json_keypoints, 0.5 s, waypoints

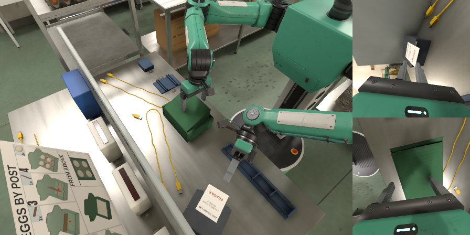R 651 -74 99, 6 1 -100, 100 8 6, 96. L 733 249 113, 79 42 -45, -40 -21 -89, 23. Base. Camera 967 360 726, -28 -52 -81, -87 49 -2
{"right": {"points": [644.3, -74.3, 218.8, 593.6, -78.1, 95.7, 708.8, -69.2, 102.3]}, "left": {"points": [638.6, 198.2, 166.6, 724.9, 244.0, 93.8, 741.7, 253.0, 131.8]}, "base": [0.0, 0.0, 0.000]}

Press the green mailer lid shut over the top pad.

{"right": {"points": [644.1, -76.0, 214.6, 592.4, -79.4, 91.8, 707.7, -70.4, 97.6]}, "left": {"points": [637.9, 197.2, 167.5, 724.2, 243.0, 94.6, 741.0, 252.1, 132.6]}, "base": [0.1, 0.2, 0.000]}
